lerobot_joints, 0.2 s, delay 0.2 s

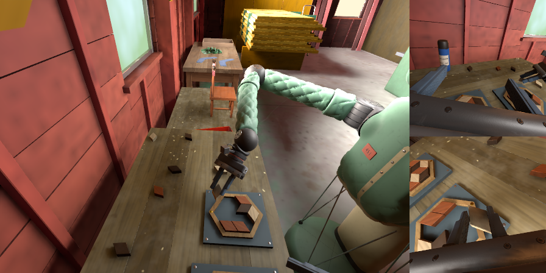R joints 102 33 -102 114 -120 42 50, 781 87 81, 51 56 -66, 74 -67 0, 34. L joints 4 69 16 126 -99 34 -5, 699 444 238, 85 -51 -11, -52 -85 -12, 110. Torso joints 514. Base. Camera 857 552 657, -4 -81 -59, -100 3 3
{"right_j1.pos": 101.5, "right_j2.pos": 33.2, "right_j3.pos": -102.5, "right_j4.pos": 113.5, "right_j5.pos": -120.0, "right_j6.pos": 41.8, "right_j7.pos": 50.1, "right_grip.pos": 31, "left_j1.pos": 4.4, "left_j2.pos": 69.3, "left_j3.pos": 15.8, "left_j4.pos": 125.9, "left_j5.pos": -98.7, "left_j6.pos": 34.2, "left_j7.pos": -5.1, "left_grip.pos": 100, "t1.pos": 513.9, "forward.pos": 0.0, "left.pos": 0.0, "turn_left.pos": 0.0}

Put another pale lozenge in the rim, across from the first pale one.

{"right_j1.pos": 99.1, "right_j2.pos": 29.6, "right_j3.pos": -102.3, "right_j4.pos": 111.2, "right_j5.pos": -120.3, "right_j6.pos": 35.9, "right_j7.pos": 45.4, "right_grip.pos": 27, "left_j1.pos": 4.5, "left_j2.pos": 69.4, "left_j3.pos": 15.7, "left_j4.pos": 126.0, "left_j5.pos": -98.8, "left_j6.pos": 34.2, "left_j7.pos": -4.9, "left_grip.pos": 100, "t1.pos": 513.4, "forward.pos": 0.0, "left.pos": 0.0, "turn_left.pos": 0.0}
